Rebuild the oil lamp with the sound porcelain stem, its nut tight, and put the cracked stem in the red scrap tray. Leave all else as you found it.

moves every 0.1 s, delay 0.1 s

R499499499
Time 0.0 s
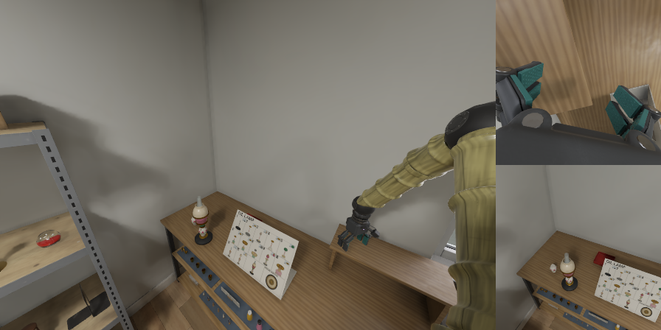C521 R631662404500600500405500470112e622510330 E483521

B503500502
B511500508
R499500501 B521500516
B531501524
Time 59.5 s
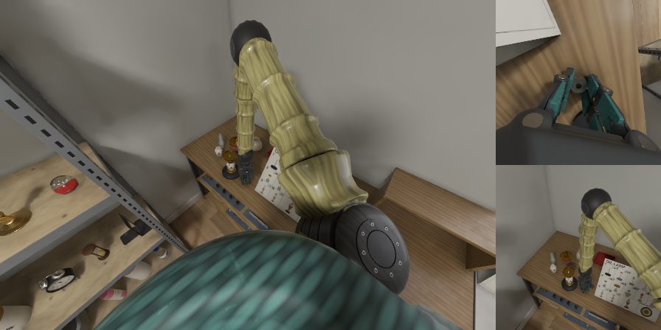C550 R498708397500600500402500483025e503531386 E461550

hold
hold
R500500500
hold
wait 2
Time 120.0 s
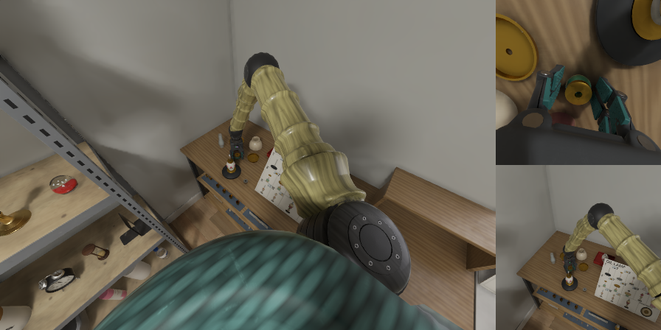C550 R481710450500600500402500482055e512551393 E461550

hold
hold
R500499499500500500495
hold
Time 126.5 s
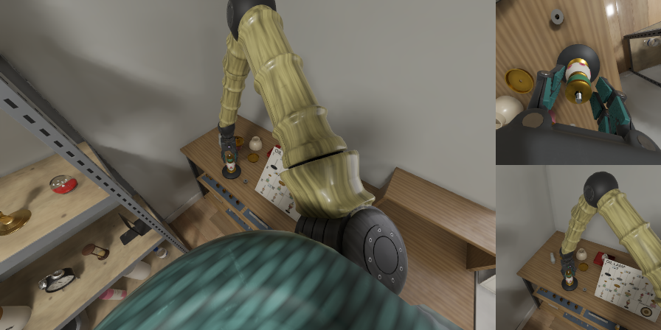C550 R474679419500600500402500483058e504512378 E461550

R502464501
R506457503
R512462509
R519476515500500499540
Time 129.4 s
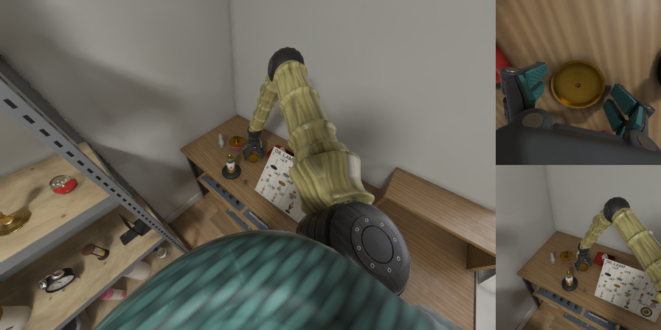C550 R510711449500600500402500482104e532548396 E461550

hold
R500500500500500500476
hold
hold
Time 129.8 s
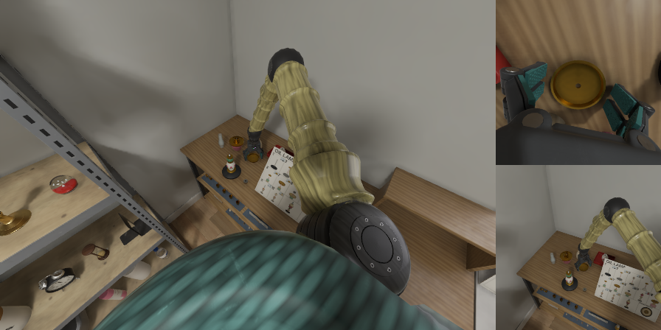C550 R510712449500600500402500482104e532548396 E461550

hold
hold
hold
hold
hold
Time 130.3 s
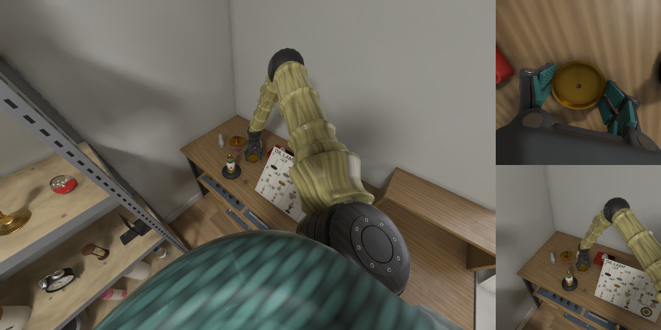C550 R510712449500600500402500482084e532548396 E461550

R499499499500500499494
hold
hold
hold
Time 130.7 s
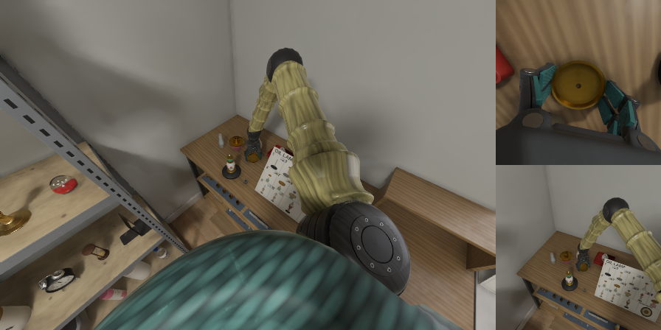C550 R510712449501600500402501482084e531548396 E461550

R500488499
R499475499
R496459497
R494450494500500500500
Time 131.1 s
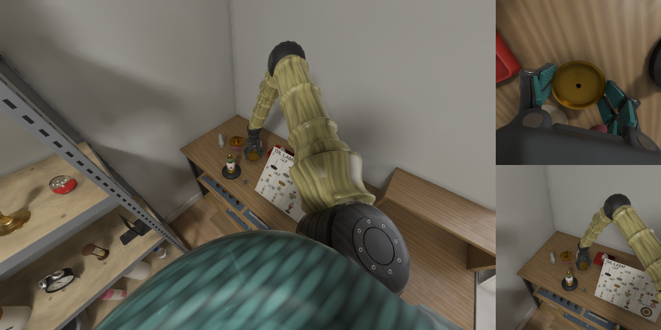C550 R509702448500600500402500482084e532539394 E461550

R489446491
R485448488e498456485
R478451483
R474455479
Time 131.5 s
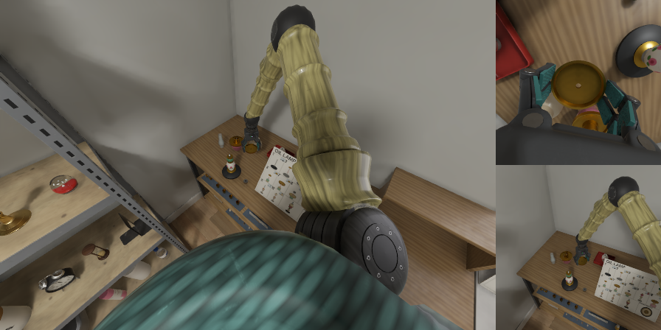C550 R503680444500600500402500482084e531519387 E461550

R468461474
R464467471
R461474468
R460481467
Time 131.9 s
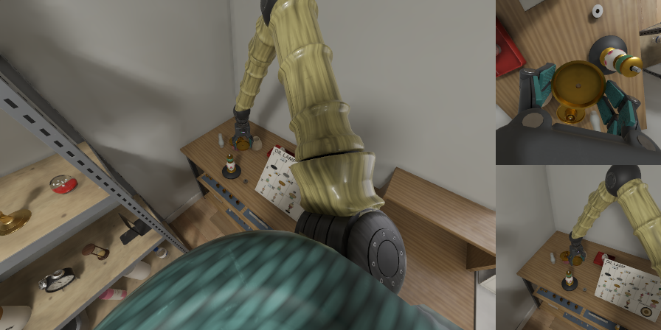C550 R489666432500600501402500483084e520505379 E461550

R460489468
R464497471
R476505480
R488511489
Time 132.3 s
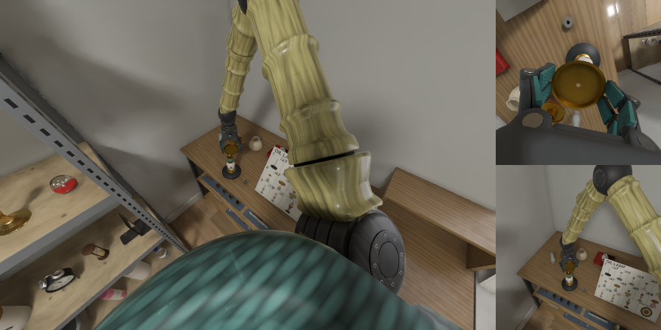C550 R475664420501600501402501482084e507501373 E461550

R496512496
R499509500
R500504500
hold
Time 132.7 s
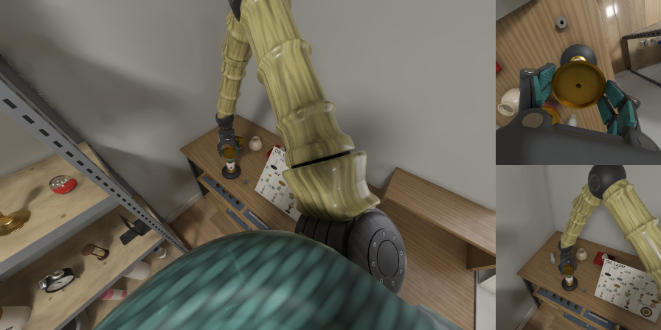C550 R474668419500600500402500482084e505503374 E461550

hold
hold
hold
hold
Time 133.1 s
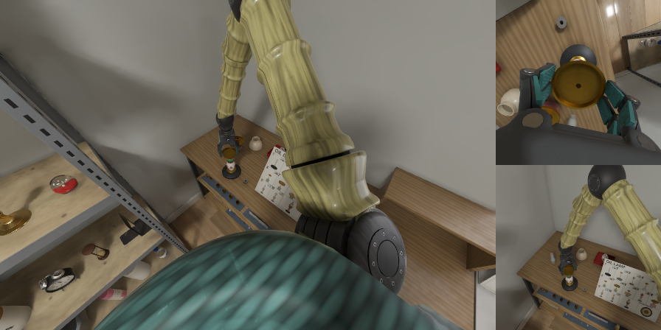C550 R474668419500600500402500482084e505503374 E461550

hold
R500501500
R500503500
R500505500
R500505500
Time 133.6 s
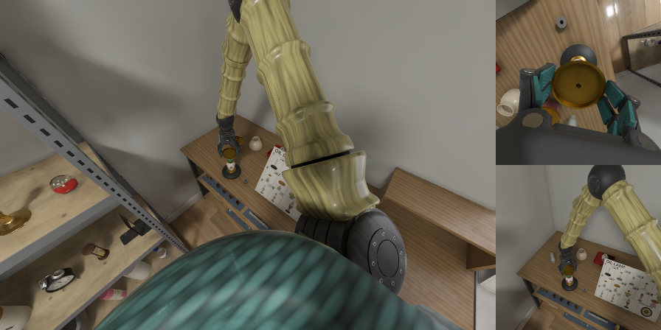C550 R474669419500600500402500482084e505505375 E461550

R500505499
R500504499
R500504500
R500504500
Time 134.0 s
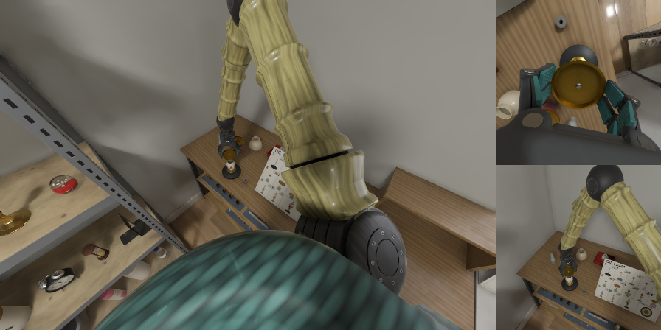C550 R474672419500600500402500482084e505506375 E461550

R500505500
R499504500
R500503499
R500501499
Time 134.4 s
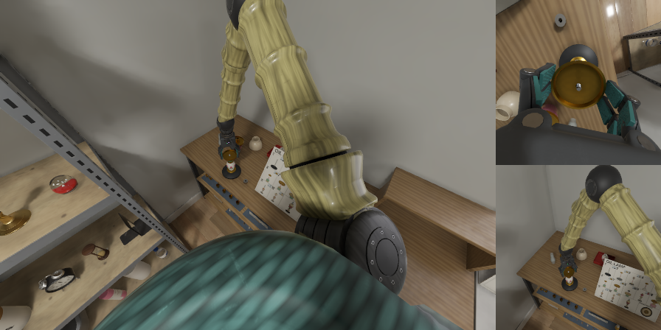C550 R474674419500600500402500482084e504508376 E461550

R500499500
hold
hold
hold
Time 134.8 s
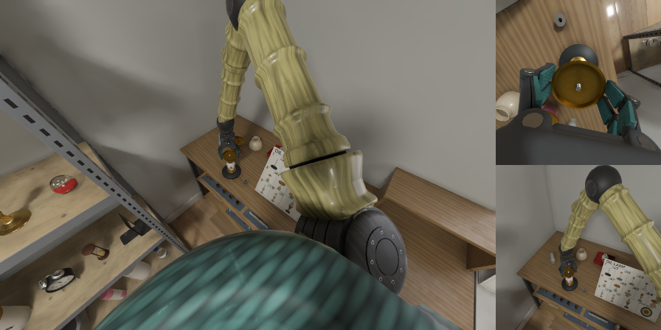C550 R474674419500600500402500482084e504508376 E461550

hold
hold
R500500499500500500520
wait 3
R500499500
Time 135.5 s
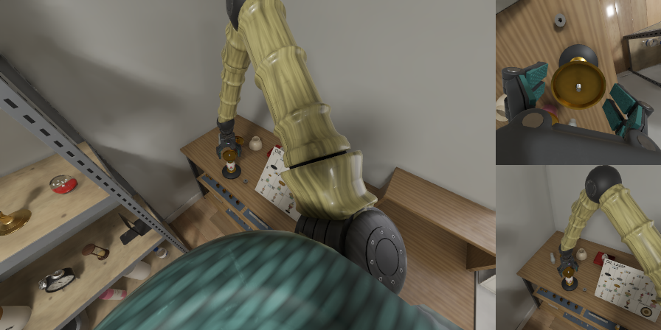C550 R474674419500600500402500482104e504508376 E461550

R502492498
R505483494
R513475486
R523471477500500500460
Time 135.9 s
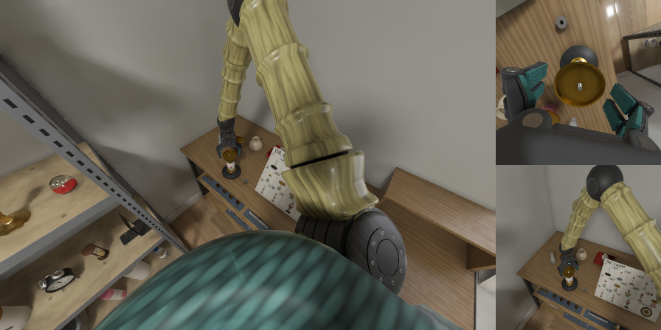C550 R477668416500600500402500482104e507501373 E461550

R530478471500500500460
R532491469500500500460
R530509472499500500460
R526524475499500500477
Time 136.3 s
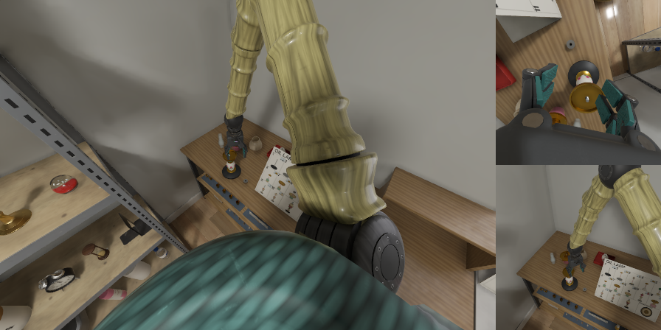C550 R489662406500600501402500482054e513493370 E461550

R521537481
R515545486
R509549491500500499500
R504551495
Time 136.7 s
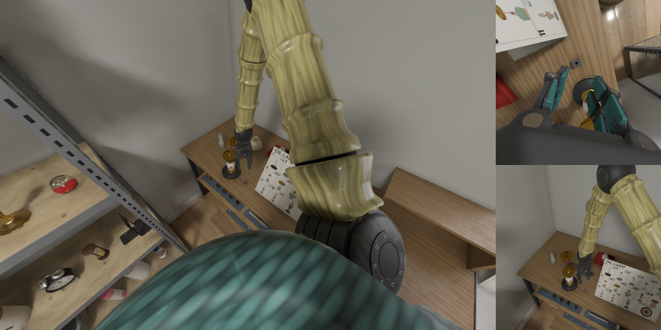C550 R497679398500600500402500482044e509506377 E461550

R502547498
R501540499
R500529500
R500518499
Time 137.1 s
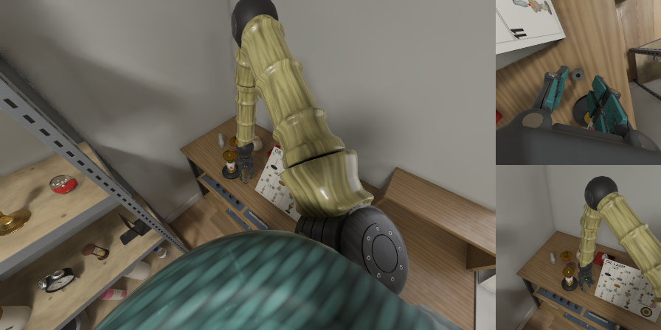C550 R498698397500600499402500482044e504523383 E461550

R500509499
hold
hold
R500505500
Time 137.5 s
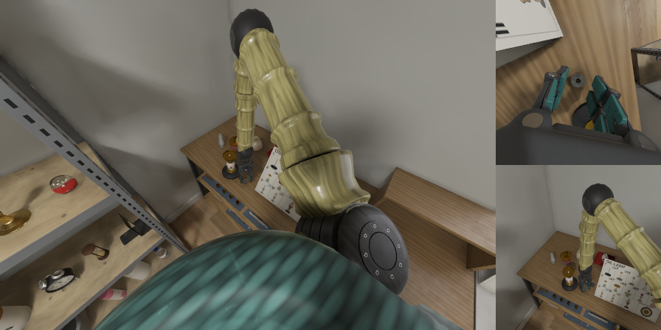C550 R498702397500600500402500482044e504525384 E461550

R500511500
R500512500
R500509501
R500506500
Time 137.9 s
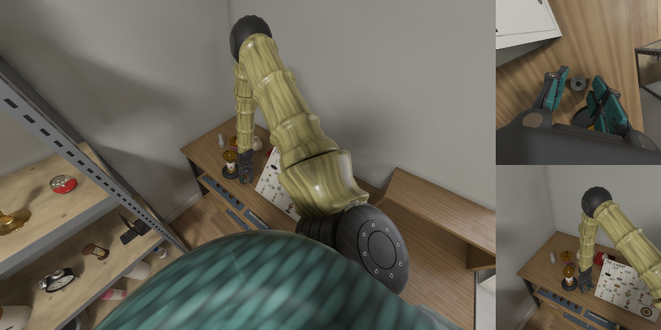C550 R498707397500600500402500482044e503529385 E461550

R500503499
hold
hold
R500500500500500500473
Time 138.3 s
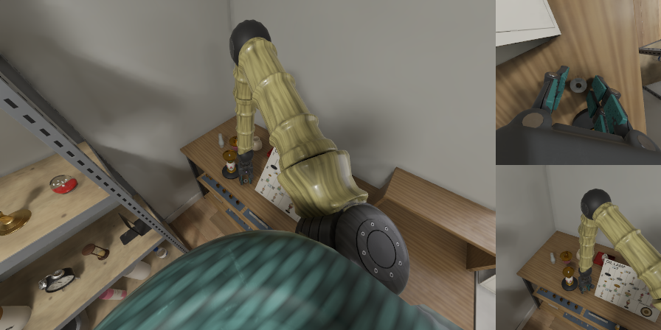C550 R498708397500600500402500482044e503530386 E461550

hold
hold
hold
hold
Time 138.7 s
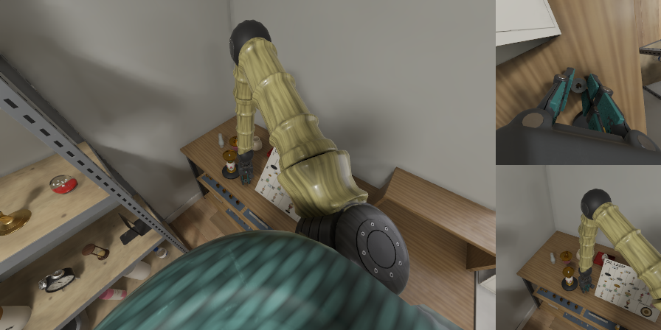C550 R498708397500600500402500482025e503531386 E461550

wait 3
R499489499
R499478499
R500464499
R499454500
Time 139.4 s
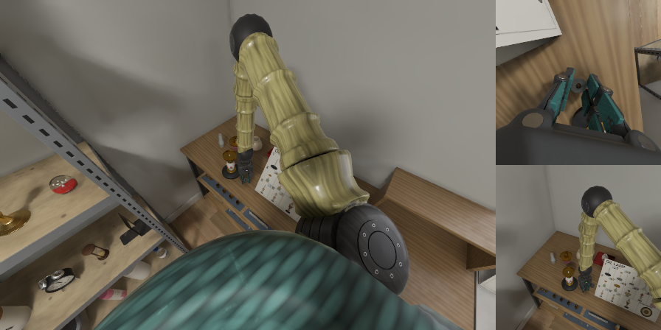C550 R498701397500600500402500482025e505522383 E461550

R497449501
R495449503
R492450507
R488452510e516463481
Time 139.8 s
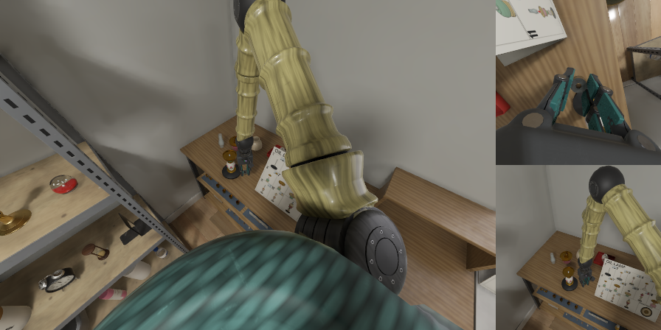C550 R496680398500600500402500483025e510502375 E461550

R483455515e514468482
R478459521e507475484
R472469526e500487490
R467479530e495498497
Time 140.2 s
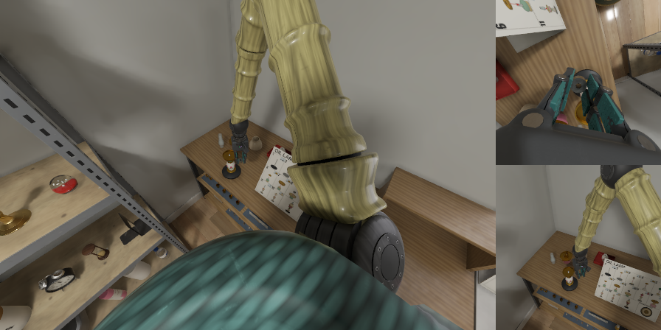C550 R488661406500600500402500482025e513492368 E461550

R467493530e490509504
R471504527e487516509
R481512518e489517509
R491514508
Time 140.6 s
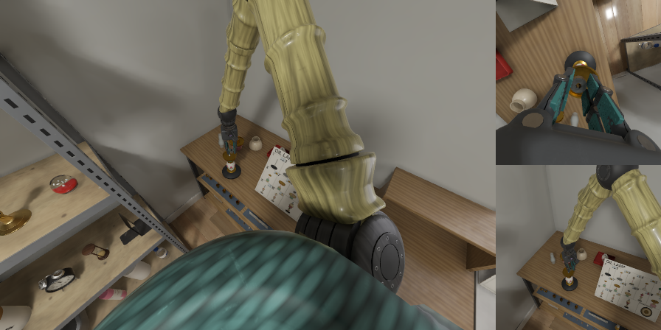C550 R475659418501600499402501482025e508498371 E461550

R497512501
R500507499
R500504499
hold
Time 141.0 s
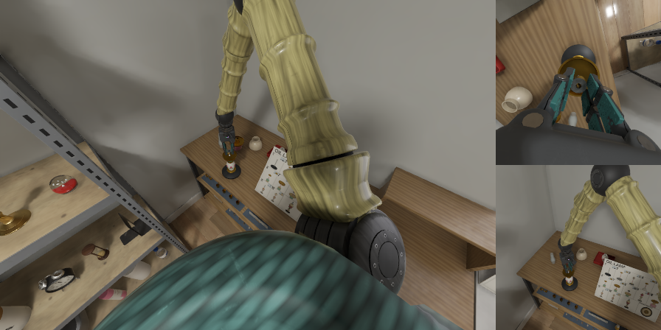C550 R474664419500600500402500482025e507500373 E461550

hold
hold
hold
R500501499
R501502499
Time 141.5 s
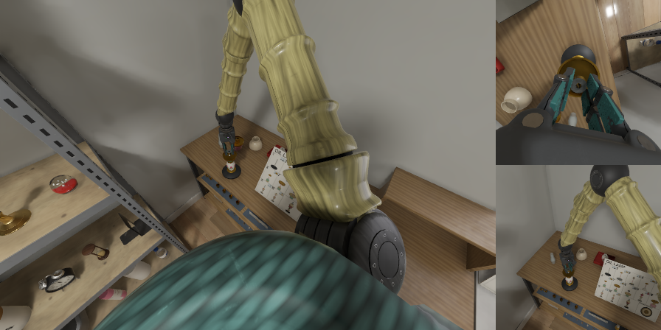C550 R474664419500600500402500482025e507501373 E461550

R501504499
R500505499
R499505499
R500505499
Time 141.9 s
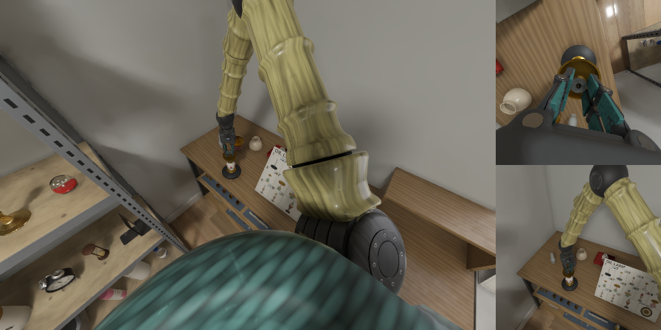C550 R474666419500600500402500482025e506502373 E461550

R500503499
R500501499
R500500499
hold
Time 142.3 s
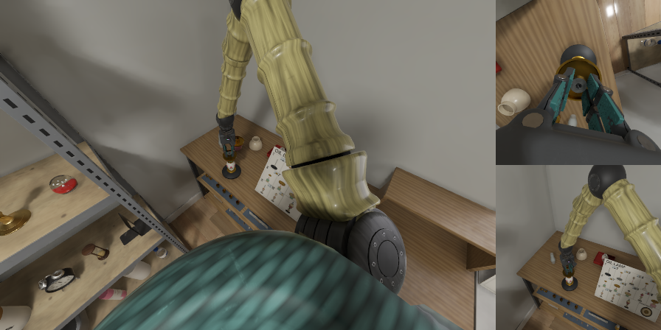C550 R474668419500600500402500482025e506503373 E461550

hold
R501500499500518501500
R500500499500537501500
R500500499500549500500
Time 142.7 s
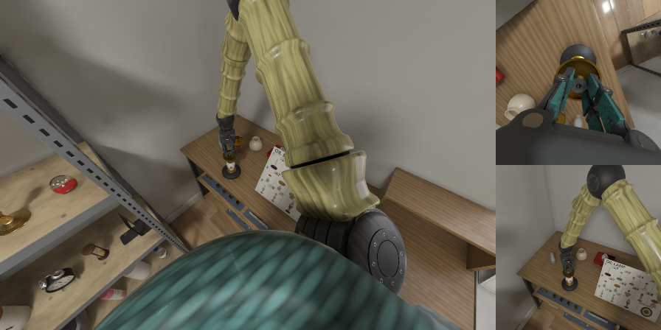C550 R474668419500600500400500509025e502503372 E461550

R500500499499555500500
R500501499499558500500
R500501499500558500500
R500501499500557499500
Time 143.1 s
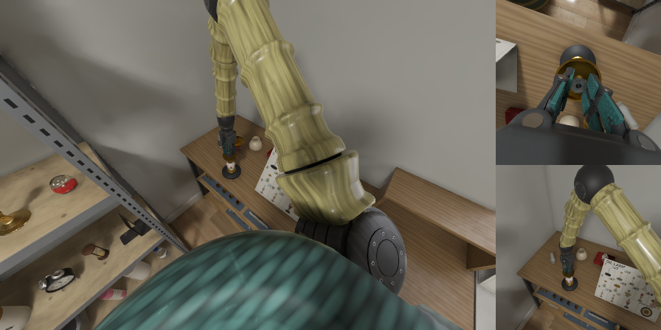C550 R474668419499600500441499581025e490503367 E461550

R500501499499557499500e468506486
R500501499499557500500
R500501499499556500500
R500501500499552500500
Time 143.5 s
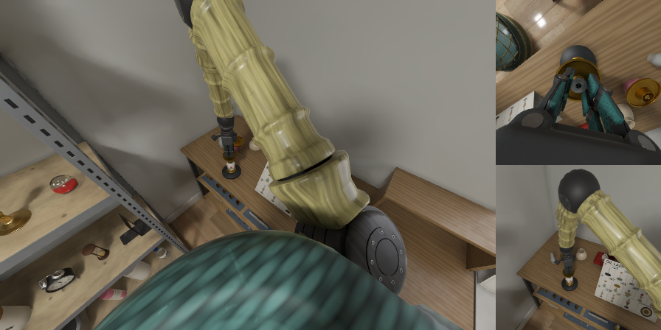C550 R474668419499600500522500598025e477505360 E461550

R499501500499540499512
R499501500500508499500
R500501500500475500500
R502500500500455500500
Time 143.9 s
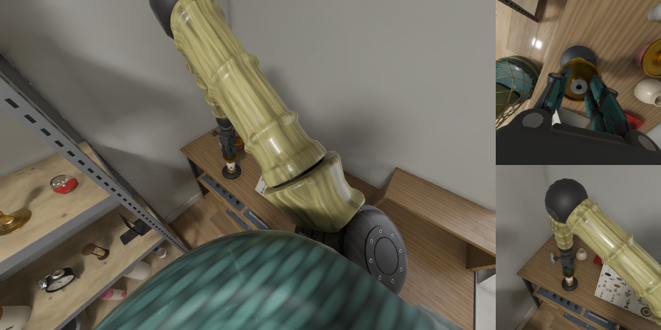C550 R474668419500600500537500593037e474506359 E461550

R501500500500446500500
R500499500500444500500
R499499499500444500500
R500499499501444500500
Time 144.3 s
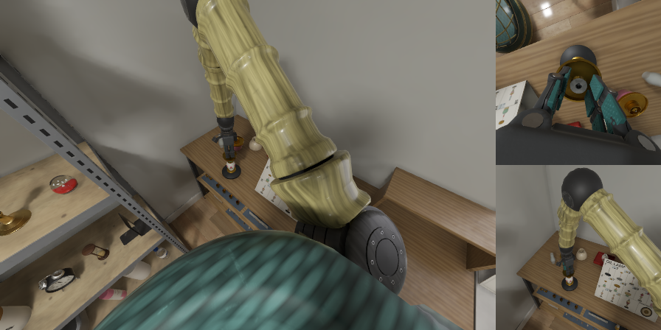C550 R474668419500600500457500590037e486504365 E461550

R500499500500444500500e531497514
R500499500500445500500
R500500500500445500500
R500500499500444500500
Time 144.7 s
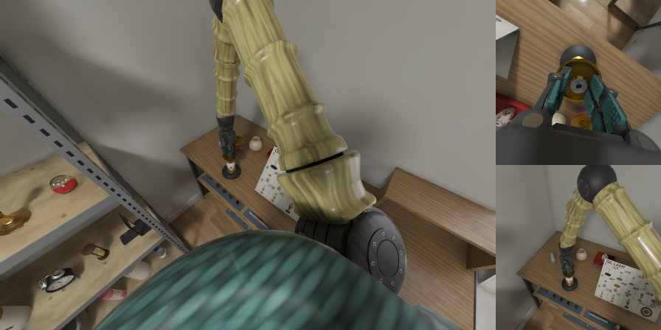C550 R474668419500600500404500528037e499503371 E461550

R500500499501444500500
R500500499501445500500e532503513
R500499500500445500500
R501499500500445500500
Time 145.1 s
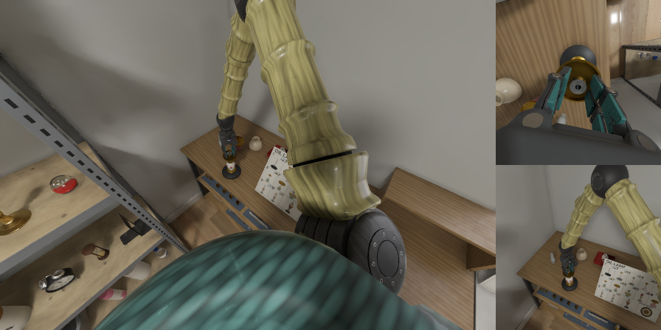C550 R474668418500600500416500446037e512504377 E461550

R500500500500444500500
R500500499500444500500
R500499500501445500500
R500499500501445500500
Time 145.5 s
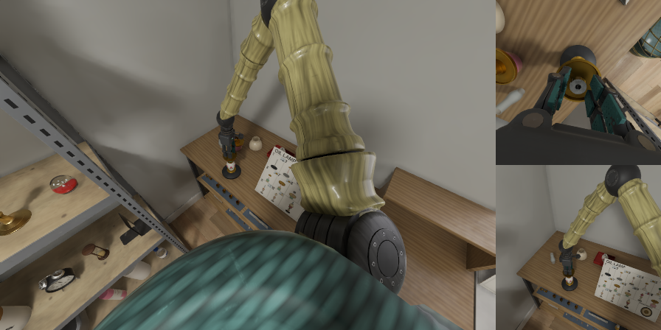C550 R474668419500600500484500401037e526508382 E461550

R500500499500444500500
R500500499500444500500e537519511
R500500499500445500500
R500500499500445500500
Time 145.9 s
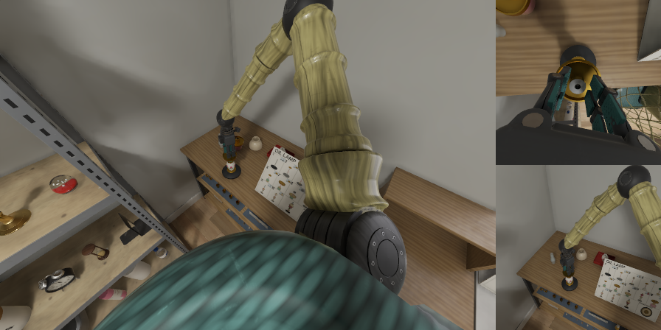C550 R474668418500600500563500422037e541515386 E461550

R500499500500445500500
R500499500500450500500
R500500499500461500480e519514505
R499500499500493501500
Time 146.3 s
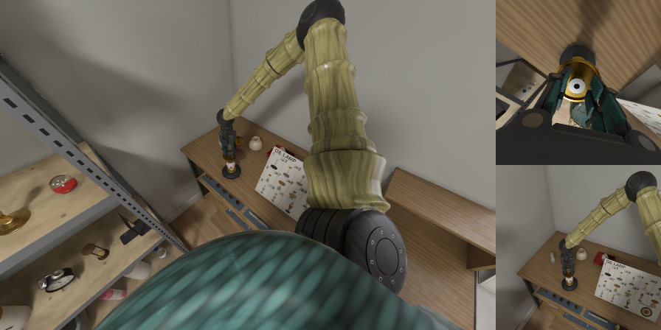C550 R474668419500600500599500484036e551522389 E461550

R499500499500526501500
R500500499500545500500
R501500499500554499500e476483494
R501500499500557500500
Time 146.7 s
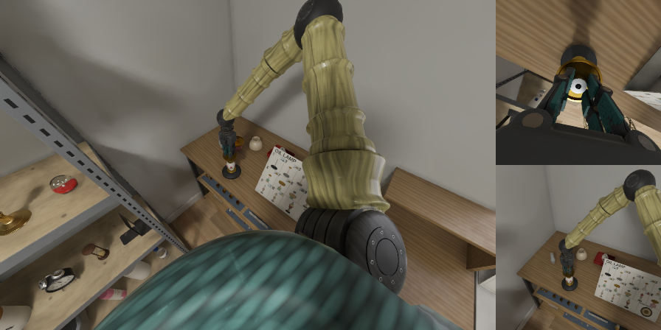C550 R474668419500600500576500435025e544518387 E461550

R501500499499558500490
R501500499499558499500
R501500499500557499500
R501500499499557499500
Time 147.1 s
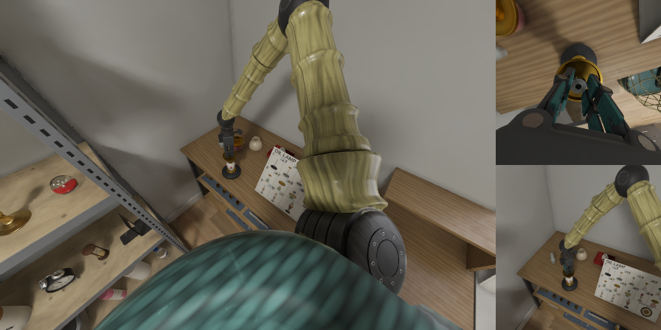C550 R474668419499600500501500400024e530510383 E461550

R501500499499557499500
R501500499499558499500e465489488
R501500499499558499500
R501500499499558499500
